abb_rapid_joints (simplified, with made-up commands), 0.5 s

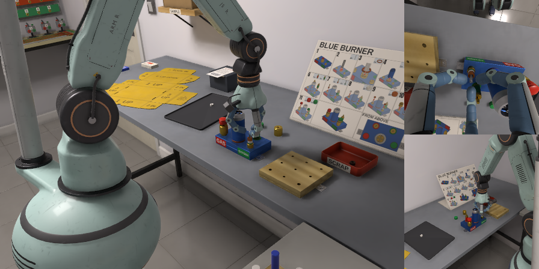R joints 23 17 121 5 36 -85, 360 -159 934, -1 0 -100, 53 85 0, 19, tips 0 -17 131, 15 8 131, -16 8 132. Torso joints 276. Base. Camera -367 -664 1404, 64 61 -46, 65 -75 -9
MoveAbsJ [23.1,17.1,120.6,5.3,35.5,-85.3], v10, fine, tool0;
g_MoveTo 19.2;
Set_thumb [0.0,-17.4,131.5];
Set_index [15.0,8.4,131.2];
Set_middle [-16.1,8.5,132.2];
Set_torso [276.3];
Set_base [0.0,0.0,0.0];

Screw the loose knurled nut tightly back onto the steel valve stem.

MoveAbsJ [23.2,13.3,119.2,4.5,40.9,-98.2], v80, fine, tool0;
g_MoveTo 22.4;
Set_thumb [0.0,-18.6,132.1];
Set_index [15.9,9.3,132.0];
Set_middle [-16.8,9.3,132.3];
